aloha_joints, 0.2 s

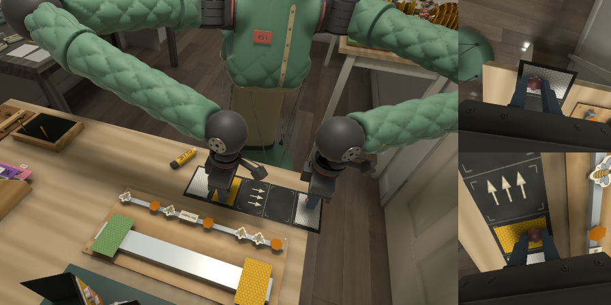R joints 108 43 -114 113 -83 74 -7, 710 -157 17, 0 0 -100, 96 -27 0, 24. L joints 93 35 -94 108 91 -88 -34, 729 60 28, 0 0 -100, 96 -28 0, 24. Torso joints 543. Camera 1097 -152 585, -68 0 -73, -2 100 3
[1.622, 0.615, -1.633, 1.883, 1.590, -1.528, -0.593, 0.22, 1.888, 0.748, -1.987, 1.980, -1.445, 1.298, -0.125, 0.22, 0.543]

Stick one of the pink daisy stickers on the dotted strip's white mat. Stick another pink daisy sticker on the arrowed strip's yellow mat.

[1.622, 0.615, -1.633, 1.882, 1.590, -1.528, -0.594, 0.12, 1.884, 0.749, -1.989, 1.979, -1.450, 1.295, -0.126, 0.12, 0.543]
